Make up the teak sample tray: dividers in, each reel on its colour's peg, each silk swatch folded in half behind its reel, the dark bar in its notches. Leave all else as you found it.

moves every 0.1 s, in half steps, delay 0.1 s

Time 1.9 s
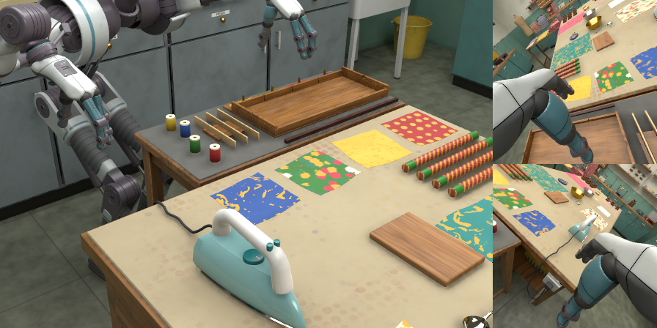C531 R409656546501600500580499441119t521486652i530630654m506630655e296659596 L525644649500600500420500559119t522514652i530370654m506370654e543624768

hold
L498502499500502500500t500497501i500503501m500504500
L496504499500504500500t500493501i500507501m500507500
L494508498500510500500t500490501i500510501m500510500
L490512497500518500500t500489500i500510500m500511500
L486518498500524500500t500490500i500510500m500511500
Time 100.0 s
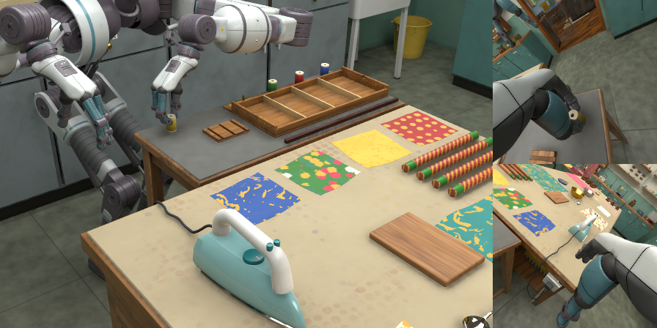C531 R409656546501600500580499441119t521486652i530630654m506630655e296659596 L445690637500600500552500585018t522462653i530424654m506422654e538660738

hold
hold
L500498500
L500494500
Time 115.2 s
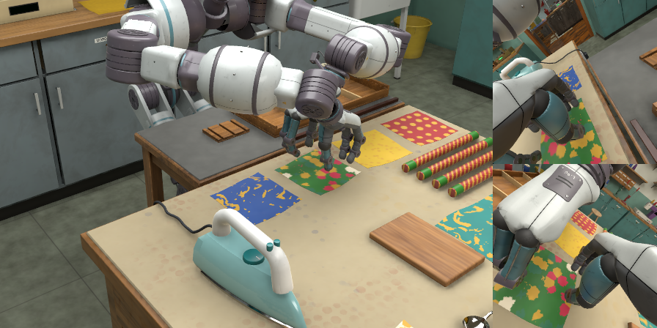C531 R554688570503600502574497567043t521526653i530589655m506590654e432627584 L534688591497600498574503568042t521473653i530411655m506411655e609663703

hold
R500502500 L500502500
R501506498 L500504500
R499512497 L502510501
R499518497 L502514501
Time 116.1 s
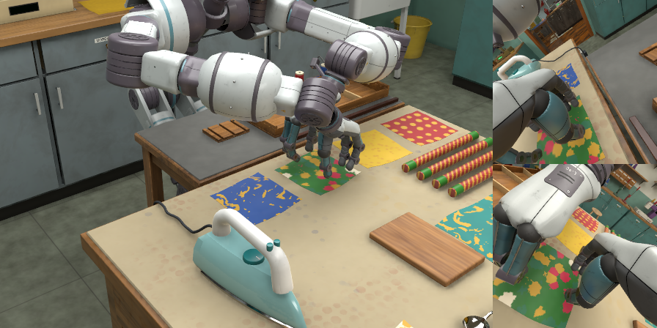C531 R554694569502600502574497567043t521526653i530589655m506590654e432630584 L534693591497600498574504568042t521473653i530411655m506411655e609666704

R499518496 L502518501
R501516498 L502514501e501500503
R500512500 L500510500
R500510500 L500508500
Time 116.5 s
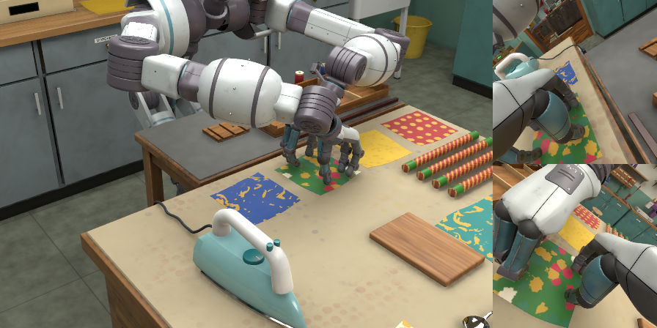C531 R554697568503600502574497567043t521526653i530589655m506590654e432631584 L535696591497600498574503568042t521473653i530411655m506411655e609666705

R500508500 L500508500
R500506500 L500506500
R500508500 L500504500
hold
hold
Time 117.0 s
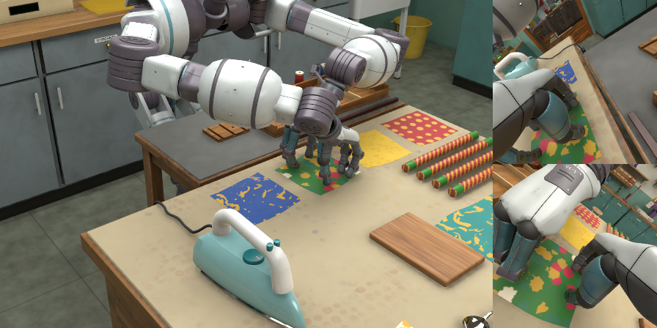C531 R554697568502600502574497567042t521527653i530589655m506590654e433632584 L534697591498600498574503568042t521473653i530411655m506411655e609667705

hold
Rt500500501
Lt500501500
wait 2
R500506500t500503500i500498500m500498500 L501504498t501499500i500502500m500502500
Rt500506500i500495500m500495500 Lt500496500i500505500m500506500
R500504500i500495500 Li500505500
Rt500507499i500495500m500495500 Li500505500m500506500
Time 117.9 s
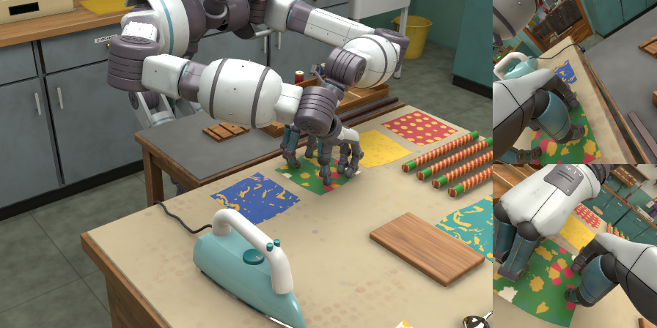C531 R554697568502600502574497567035t521530654i530585655m506586654e433631584 L534697591498600498574503568036t521472653i530415655m506415655e609667705

Rt500506499i500495500m500495500 Lt500495500i500505500m500506500
Rt500506500i500495500m500495500 Li500505500m500506500
Rt500504500i500495500m500495500 Lt500495500i500506500m500506500
Rt500504500i500495500m500495500 Lt500495500i500506500m500506500
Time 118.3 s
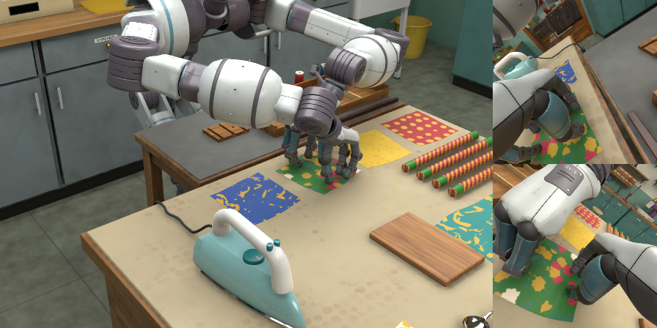C531 R554697568502600502574497567024t521535654i530579655m506580654e433632584 L535697591498600498574503568027t521469653i530421655m506422655e609667705

Rt500506500i500495500m500495500 Lt500494500i500506500m500506500
Ri500495500m500495500 Lt500494500i500506500m500506500
Rt500506500i500494500m500495500 Lt500493500i500506500m500506500
Rt500507499i500494500m500495500 Lt500493500i500506500m500506500
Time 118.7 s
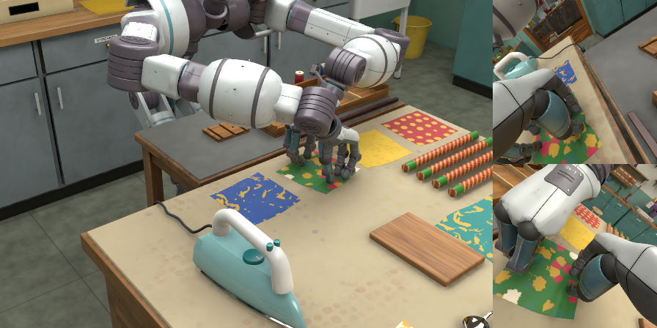C531 R554697568502600502574497567013t521539654i530573655m506573655e433632584 L535697591498600498574503568015t521465654i530429655m506430655e609667705

Rt500507499i500494500m500495500 Lt500492499i500506499m500506499
Rt500506500i500494500m500495500 Lt500492499i500506499m500506499
Rt500505500i500494500m500495500 Lt500492500i500506500m500506500
Rt500505500i500494499m500495500 Lt500494500
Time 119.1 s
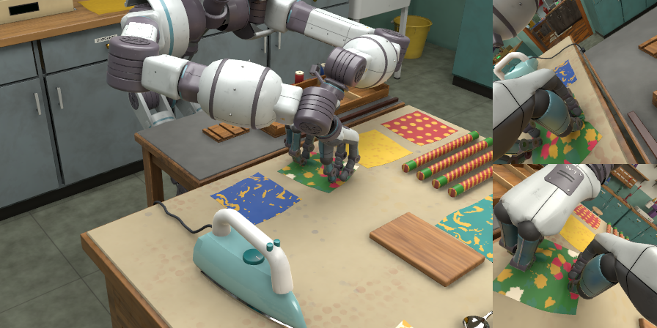C531 R554697568503600502574497567001t521545654i530566655m506567655e432632584 L534697591498600498574503568000t521457654i530435655m506437654e609667705

Rt500506500i500494499m500495500 Lt500494500i500504500
Rt500506500m500495500 Lt500492499i500503499
Rt500507499 Lt500492499
Rt500508497i500495498m500498499 Lt500491499
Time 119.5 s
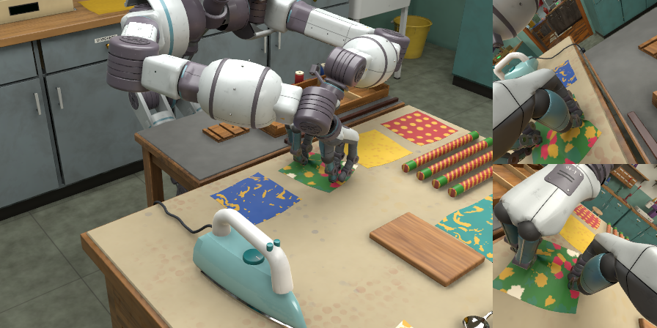C531 R554697568503600502574497567000t521548655i530563655m506561655e432632584 L534696591498600498574503568000t521454654i530437655m506439655e609667705

Rt501517494i499489496m500496498 Lt501494498m500501499
Rt503525490i499483493m501493496 Lt502486495i499508497m500504498
Rt503527489i499482492 Lt503477491i499514494m501507496
Rt503526490 Lt503474490i499517493m501508496
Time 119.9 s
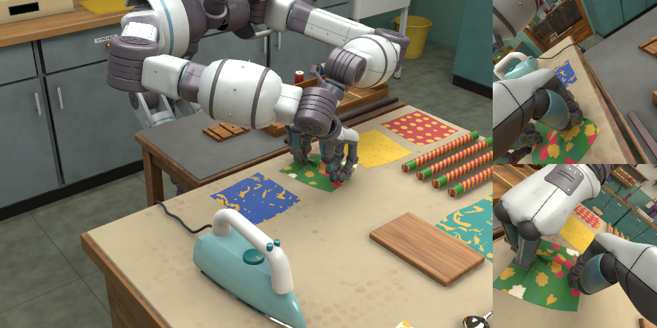C531 R554698568503600502574497567000t521552653i534560654m506560654e433632584 L534697591498600498574503568000t521450653i530439654m506439655e609667705

Ri495485493 L500504500
Ri493490495 Li497515493
hold
Rt505521491i497486494m500492496 Li493510495
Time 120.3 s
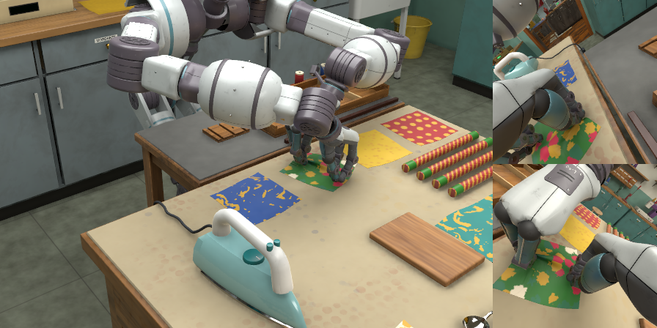C531 R554698568503600502574497567000t519555652i531560654m506562654e432632584 L534697591498600498574503568000t521448653i535441654m506439655e609667705

Li494512494
Li495515494
hold
hold
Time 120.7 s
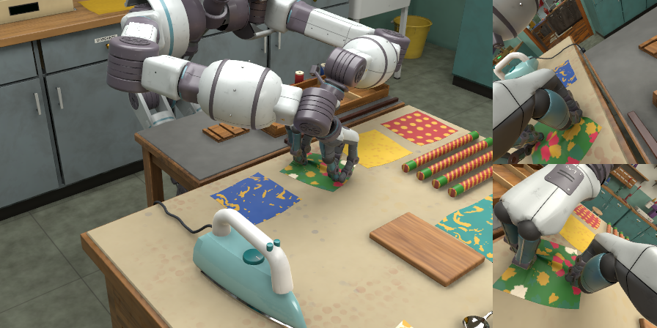C531 R554698568503600502574497567000t520556652i535557653m505561654e432632584 L534697591498600497574504568000t520447653i528436655m506439655e609667705

Ri494489495 Li500519492
Lm501508495
Ri495488494
Ri497486494
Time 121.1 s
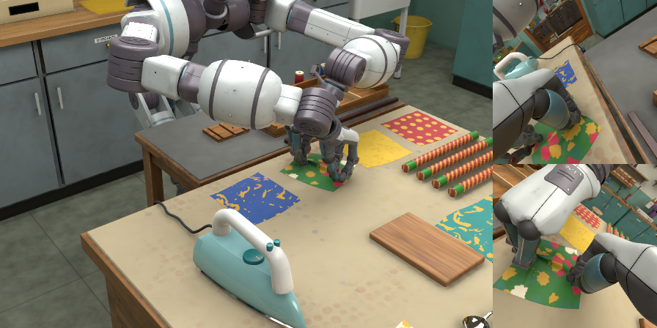C531 R554698568503600502574497567000t518556652i532559654m505562654e432632583 L534697591498600497574504568000t520447653i526436655m506439655e609667705

hold
hold
Ri494490495
hold
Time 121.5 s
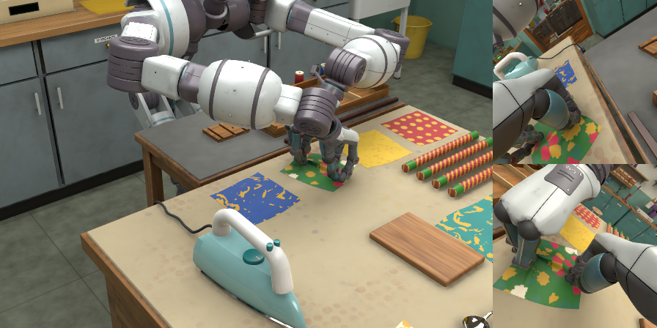C531 R554698568503600502574497567000t519556652i534557653m505561654e432632584 L534697591497600498574503568000t520447653i526436655m506439655e609667705

hold
Ri497487494
hold
hold
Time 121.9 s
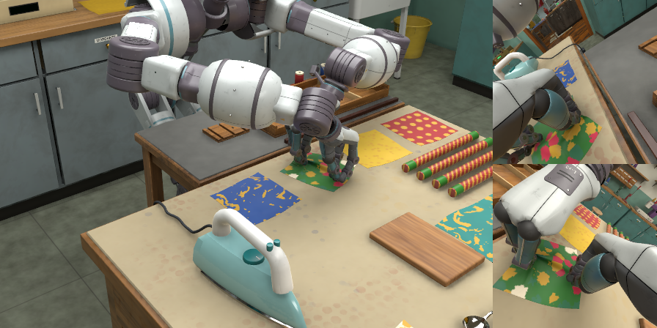C531 R554698568503600502574497567000t519557651i533557653m505562655e432632584 L534697591497600498574503568000t520447653i526436655m506439655e609667705

hold
Ri495489495
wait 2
Ri496487494
hold
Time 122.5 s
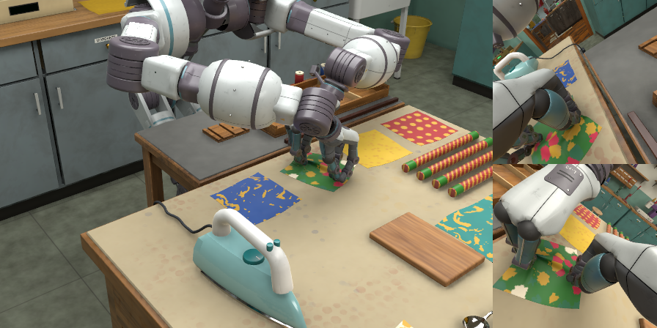C531 R554698568503600502574497567000t518558651i532558654m505562655e432632584 L534697591497600498574503568000t520447653i526436655m506439655e609667705

hold
Ri502485494
hold
hold
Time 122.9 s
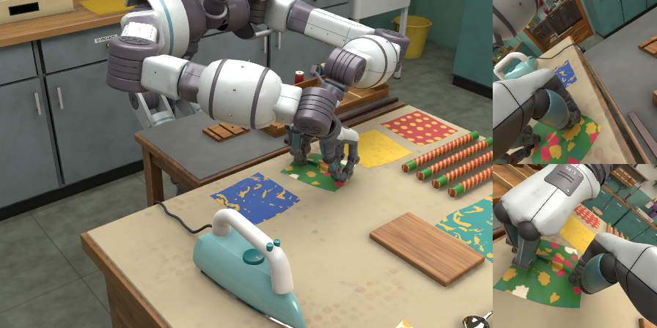C531 R554697568503600502574497567000t516557651i529558653m504564655e432632584 L534697591497600498574503568000t520447653i526436655m506439655e609667705

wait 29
R501500498t506512495i499496498m501496496 L500500500
R501496498t505492500i500510501m500510499 L500496500
R500492500t504474502i500525502m499521500 L501492498
R500486500t505475503i500526502m499525502 L500488500
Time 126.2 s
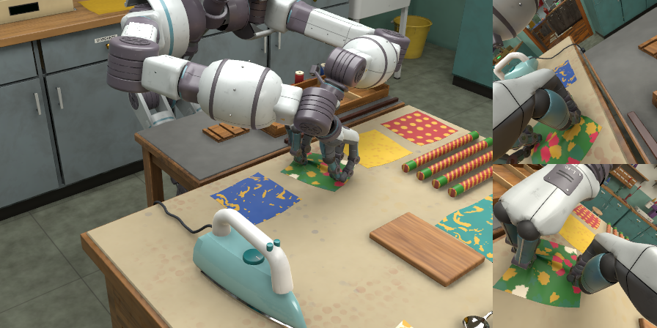C531 R554697568503600502574497567000t517557650i531561653m505568654e432631584 L534696591497600498574503568000t520447653i526436655m506439655e609667705

R500484500t503475503i499517500m501515500 L500486500
R500484500i499511499m502507499 L500486500
R500486500 L500488500
R500488500 L500490500
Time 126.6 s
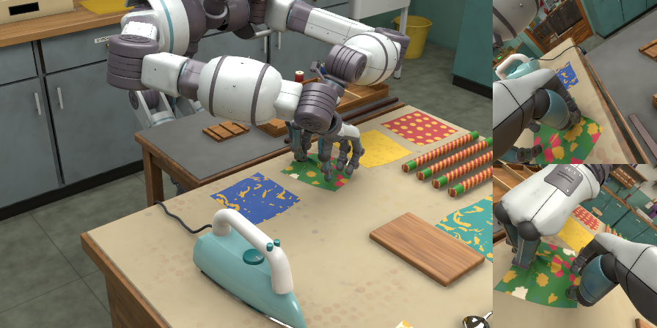C531 R554694568503600502574497567039t521528653i530586654m506588654e432630584 L534694591497600498574504568000t520447653i526436655m506439655e609666704

R500488500 L500490500
R500492500
R500494500 L500496500
hold
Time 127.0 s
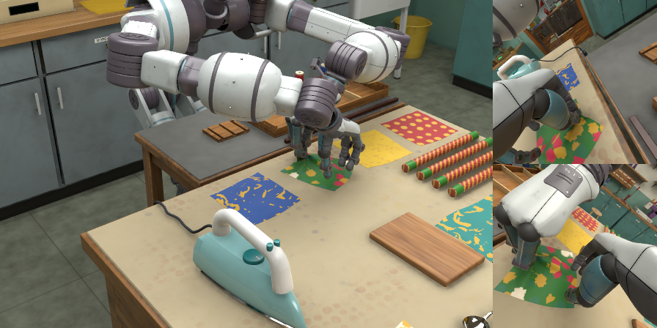C531 R554692568503600502574497567042t521527654i530589654m506589654e432629584 L534692591497600498574504568000t520447653i526436655m506439655e609665704

hold
hold
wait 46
R501500503500498500500 L500500500500498500500
R503500505500494500500 L500500500500494500500
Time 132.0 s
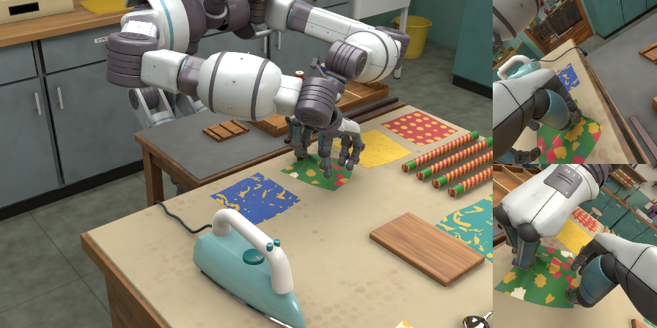C531 R554692568503600502574497568042t521527654i530589654m506589654e432629584 L534692591497600498573503568000t520447653i526436655m506439655e609665704

R505502510500486500500 L500500500500488500500
R505502516499480502500 L500500500500484500500
R508502521499476502500 L500500500500480500500
R511500524497474501500 L502500501500478500500e509486511
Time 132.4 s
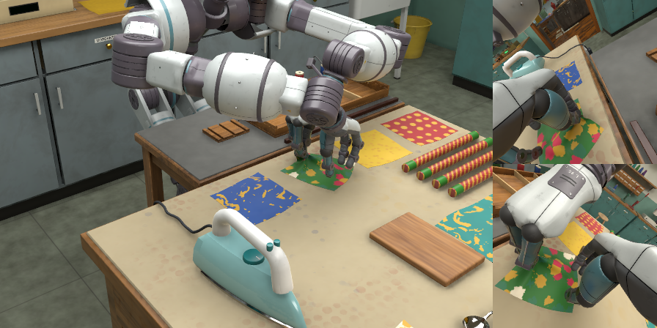C531 R555692571502600502564497576042t521527654i530589654m506589654e437630584 L534692591498600498566503575000t520448653i526436655m506439655e610664705

R510504522497476501500 L502498501498478499500
R509504519499480502500 L500498500498482499500
R505510512499486502500 L497500501500488500500
R504514508500490500500e513514500 L500502500500492500500
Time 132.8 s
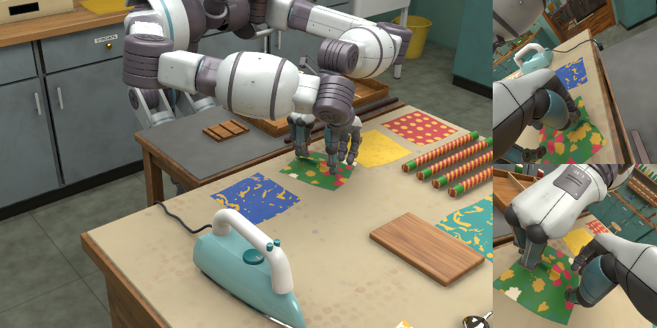C531 R557693575501600501553499585042t521527654i530589654m506589654e442631585 L534692591498600497556504583000t517447653i526437655m506439654e611662707

R501516504e507516498
R499516502e501514498 L500500500500498500500t504501501i504499500m500497500
R500512500
R500514500
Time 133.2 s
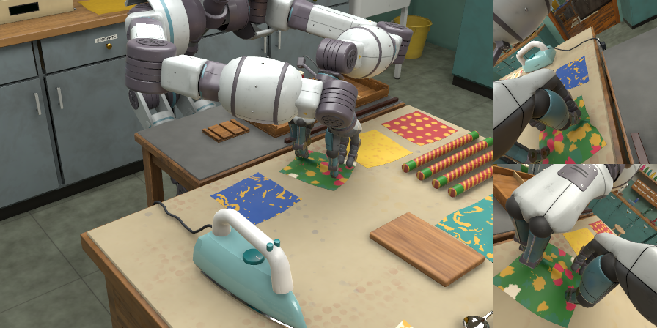C531 R557696576501600501551499586042t521527654i530589654m506589654e443633584 L535692591498600497554504584000t519448653i529435655m506436655e611662707

R500508500 Lt503497499i501503499m500500499
R500508500 Li500503499m500501499
Lt502499499i500502499
R500504500 Lt502499500
L500502500
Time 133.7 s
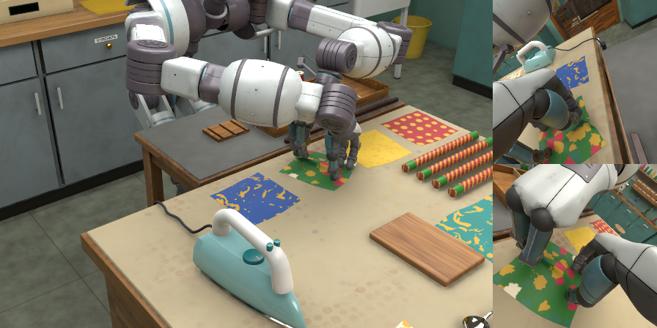C531 R557698576501600501551499586042t521527654i530589654m506589654e443634584 L535691591498600497554504584000t520448653i530435655m506436654e611662707

Lt502498499
hold
hold
Rt500499499 Lt502498499
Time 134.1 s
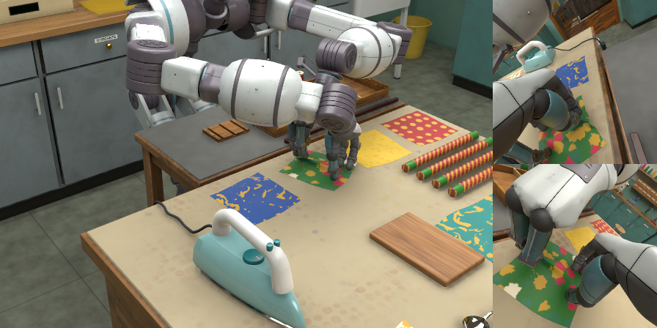C531 R557698576501600501551499586042t521527653i530589654m506589654e443634584 L534692591498600497554504584000t520448652i530435655m506436654e611662707

Rt500504499i500499500m500499500
Rt500506500i500496500m500495500
Rt500507500i500493500m500492500
Rt500504500m500495500 Lt501498500
Rt500504500m500495500
Rt500504500i500496500
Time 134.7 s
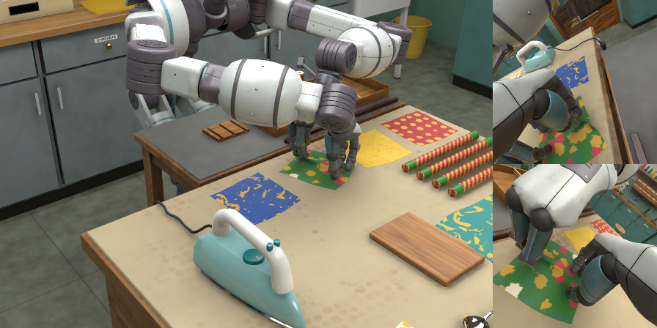C531 R557698576501600501551499586030t521532653i530583654m506582654e443634584 L534692591498600497554504584000t520448652i530435655m506436654e611662707

Rm500497500
Rt500501500i500501500m499500500
Rt501509498i500496499m500497499
Rt502518495i500490497m500494498
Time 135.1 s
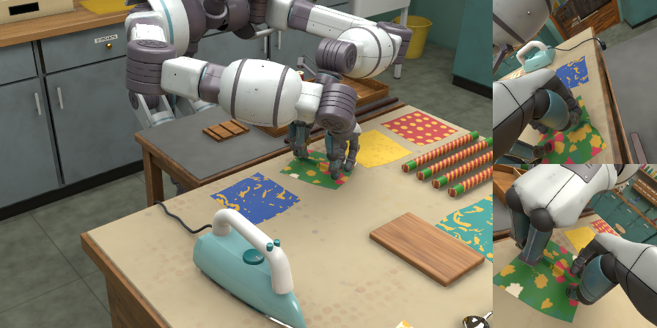C531 R557698576501600501551499586026t521534653i530581654m506580654e443634584 L534692591498600497554504584000t520448653i530435655m506436654e611662707

Rt502520495i500488497m501493498
Rt501513497
Rt500502500i500498500m500498500
Rt499497502i500501501
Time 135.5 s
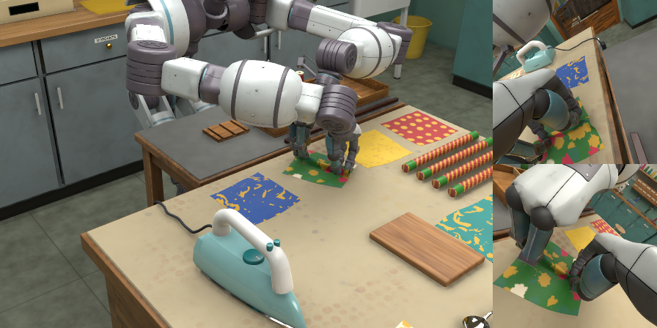C531 R557698576501600501551499586000t523552649i530570652m506573652e443634584 L535692591498600497554504584000t520448653i530435655m506436654e611662707

Rt499495502i500502501m500500501
Rt499494502i500502501m500500501 Li500501500
Ri500502501
Rt500496501
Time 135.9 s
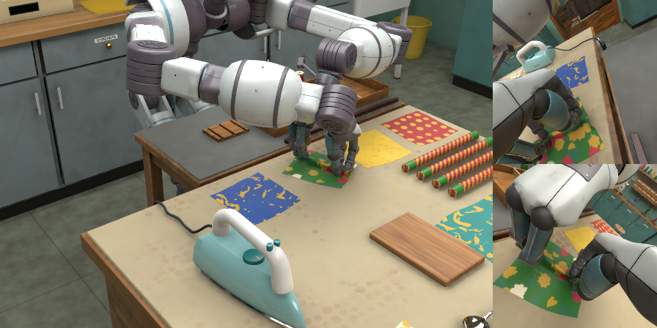C531 R557698576501600501551498586006t522546651i530573653m506573653e443634584 L535692591498600497554504584000t520448653i531435655m506436654e611662707

Rt500496501i500501501m500500501 Lt501499499i500501499
Rt500496501i500501501
hold
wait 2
Rt500503499i500498499m500499499 Lt501501500i500499500m500499500
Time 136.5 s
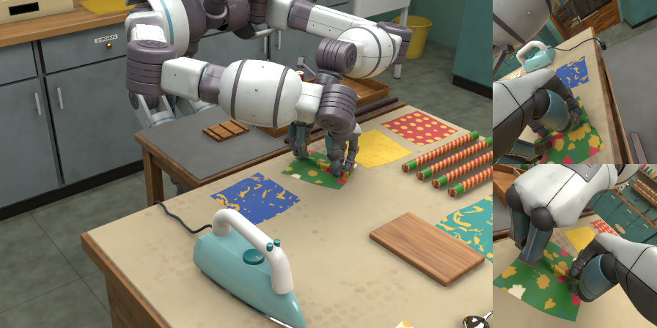C531 R557698576501600501551499586010t522543652i530574654m506573654e443634584 L535692591498600497554504584000t520448652i531435654m506436654e611662707

Rt501510497i500493497m500496498 Lt501512502i501488502m500491501
Rt502518494i499488495m500494497 Lt501524501i501478502m500477501
Rt502518494i499489496m500494498 Lt500529501i500470501m500472501
Rt501513496 Li499482499m500481500
Lt500510499i499491498m500490499
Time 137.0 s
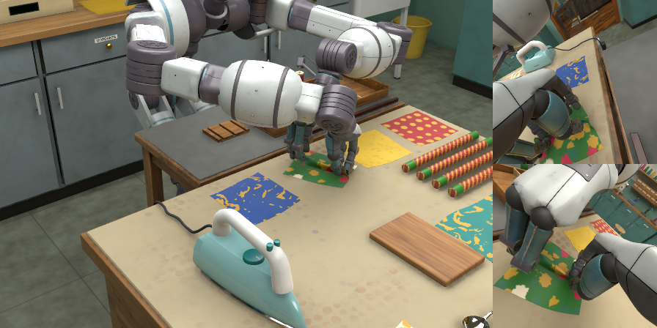C531 R557698576501600501551499586000t522551650i529569652m506567652e443634584 L535692591498600497554504584043t520473654i531409656m506412655e611662707

Rt502513496i500490497m500498500
Rt502513495i500489496m500497499 Lt501500500
Ri500488496 Li499500500
Rt502514494m500497499
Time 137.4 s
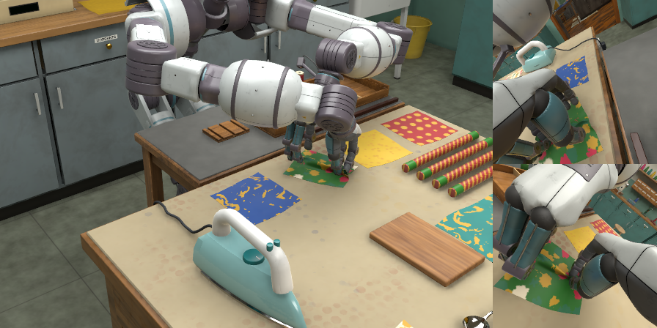C531 R557698576501600501551499586000t522552651i530569653m506565652e443634584 L535692591498600497554504584053t521479653i530405654m506406654e611662707

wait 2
Ri499488496 L500502500
L501504498501498498500
Rt502515494m500497499 L503508499503496499500
Ri500487495 L503508499503494499500
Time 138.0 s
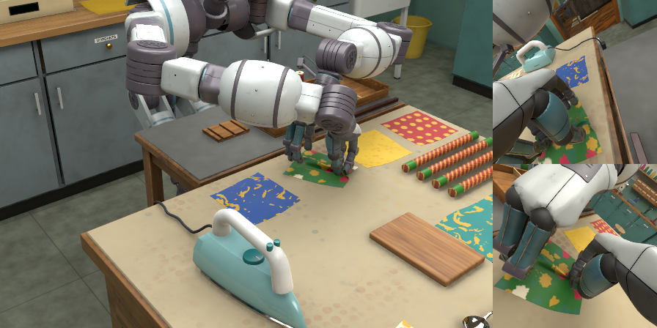C531 R557698576501600501551499586000t522552651i529569653m506565652e443634584 L535692591499600497553503585052t521479653i530405655m506406654e611662707

L504512499503494499500
Rt502516494m501497499 L503512499
L503512499500496500500
L503510499
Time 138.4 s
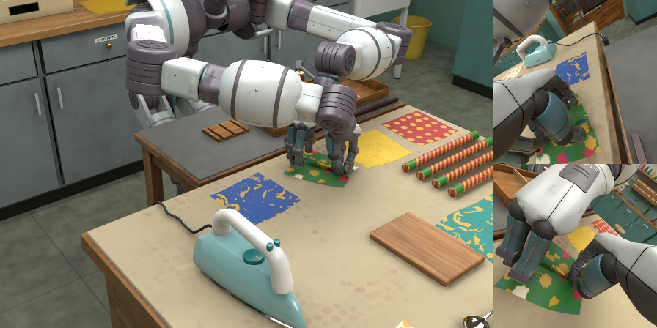C531 R557698576501600501551499586000t522552651i530568653m506564652e443634584 L535695591499600499550501587052t521479653i530405655m506406654e611663707

L502510501
L500510500
L500508500
L500506500
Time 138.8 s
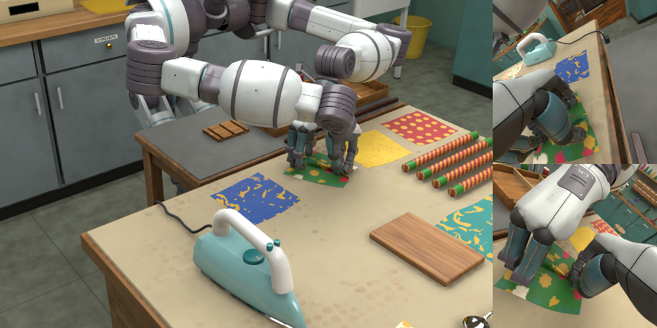C531 R557698576501600501551499586000t522552651i530568654m506565652e443634584 L536697591499600498549502587052t521479653i530405655m506406654e611664707

L500506500
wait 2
L500506500500500500500t501497500i500503500m500503500
Lt500493500i500507500m500506500
Lt500490500i500510500m500509500
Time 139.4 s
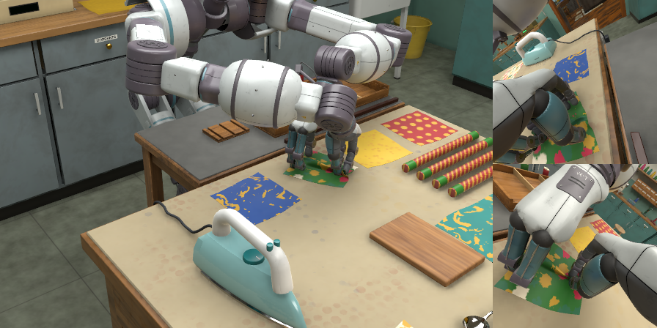C531 R557698576501600501551499586000t522552651i530568654m506565652e443634584 L536697591500600499549501587050t521478653i530407655m506407654e611664707

Lt500488500i500510500m500510500
Lt501494500i500505500m500504500
Lt501496500i500504500m500504500
Lt501499500i500501500m500499500
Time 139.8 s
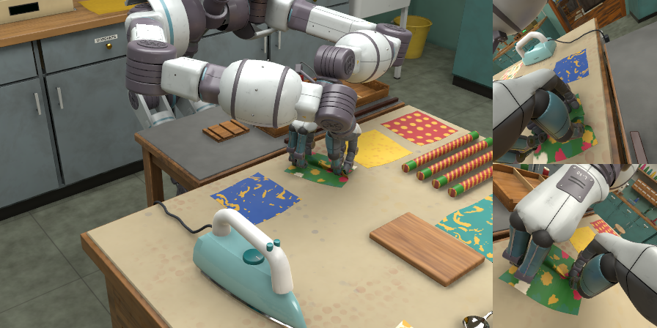C531 R557698576501600501551499586000t522552651i530568654m506565652e443634584 L536697591500600499549501587032t521470654i530418655m506417654e611664707

Lt501491498i500506498m500503499
Lt502482496i500511497m500506499
Lt502478494i500513496m500507498
Lt501485496i500509498m500505499
Lt500496499i500503500m500503500
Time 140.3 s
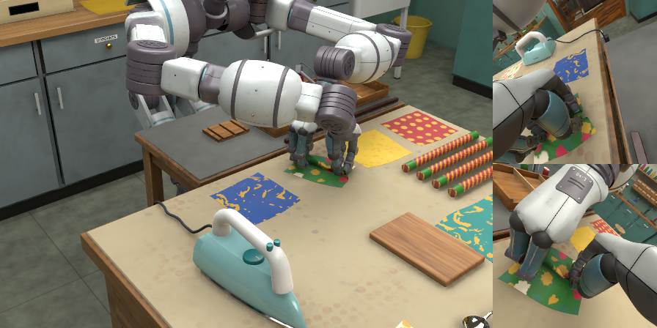C531 R557698576501600501551498586000t522552651i530568654m506565652e443634584 L536697591500600499549501587004t523451649i530430651m506423653e611664707

Lt499504502i500498502m500501501
Lt499506503i500497502m500500501
Lt499506503m500500501
Lt500505502
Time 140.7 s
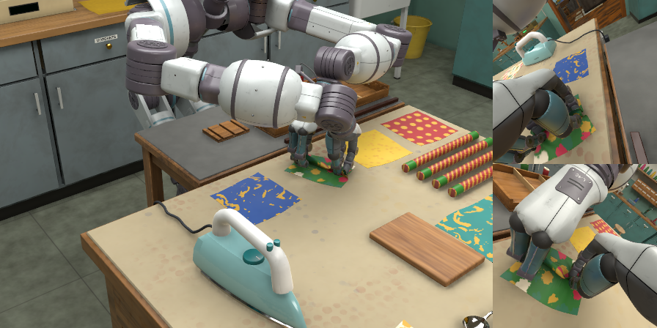C531 R557698576501600501551499586000t522552651i530568654m506565652e443634584 L536697591499600499549502587006t522454651i530429653m506425653e611664707

Li500499501m500501501
Lt500504501
Lt500499500i500503500m500502500
Lt501490497i500508497m500505498
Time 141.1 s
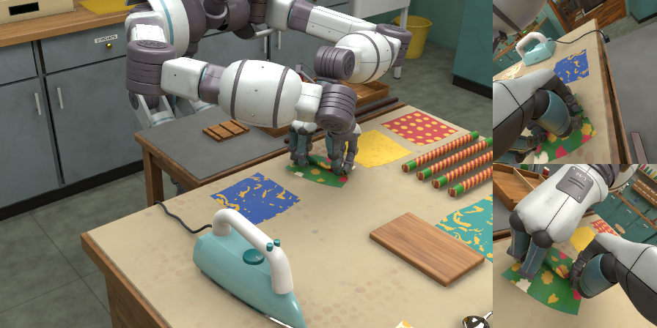C531 R557698576501600501551499586000t522552651i530568654m506565652e443634584 L536697591499600499549502587008t522456652i530429654m506426654e611664707

Lt502481494i500513495m500508497
Li500511496
hold
Lt501485494i499511496m500502499
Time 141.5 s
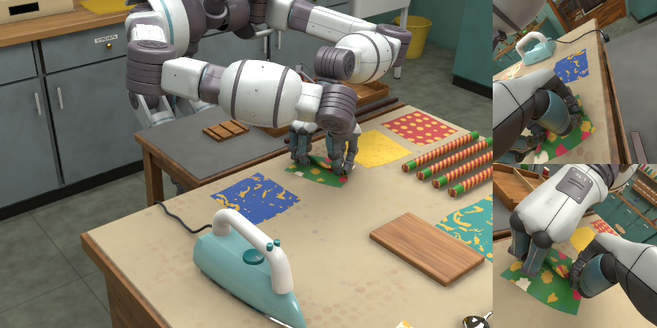C531 R557698576501600501551499586000t522552651i530568654m506565652e443634584 L536697591499600499549501587000t522451651i530432653m506433651e611664707

Li499512496m500502500
Lt502485494
Lt502484494
Li500513495m500502499
hold
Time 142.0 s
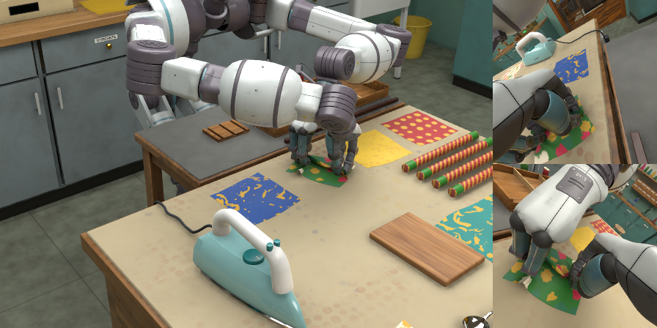C531 R557698576501600501551499586000t522552651i530568654m506565652e443634584 L536697591499600499549502587000t521450651i530432653m506435652e611664707

hold
Lt502484494
Lm500501500
hold
hold
hold
hold
hold
hold
hold
hold
hold
Lm500502499
Lt503484494
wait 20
Li499514495
hold
hold
hold
Lt503483494
hold
hold
R500498500 L500502500m501503500
R500494500 L500498500i498515494
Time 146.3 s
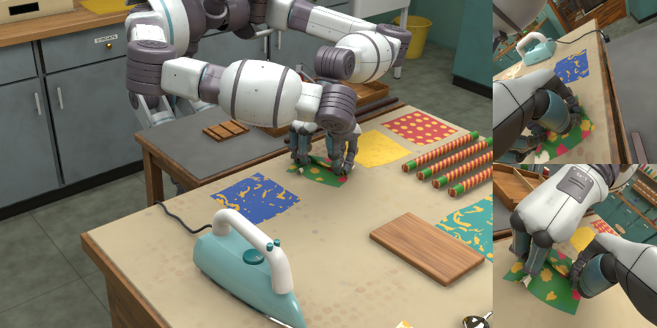C531 R557698576501600501551499586000t522552651i530568654m506565652e443634584 L536697591499600498549502587000t521449651i531432654m506435652e611664707

R500490500 L500492500
R500486500 L498486499500502500500t503483493
R500484500 L498482499m500503498
R500480500 L500480500500504500500
